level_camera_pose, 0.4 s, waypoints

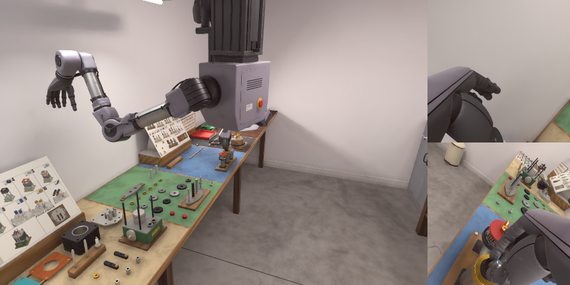R 94 666 1703, 0 100 0, -43 0 -90, 10, tips 15 33 125, 21 59 126, 5 58 125, -11 40 66, -27 38 59. L -635 248 1120, 0 100 0, 80 0 -60, 96, tips 15 12 123, 26 -105 124, 5 -106 125, -16 -106 122, -40 -102 103. Base. Camera 1618, 0 35 94, 100 0 0
R523667676500600500457500410010t500500500i500500500m500500500r500500500l500500500 L341562530500600500580500440096t500500500i500500500m500500500r500500500l500500500 B500500500

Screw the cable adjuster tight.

R523667675500600500441500419000t501508498i500495499m500495499r500500499
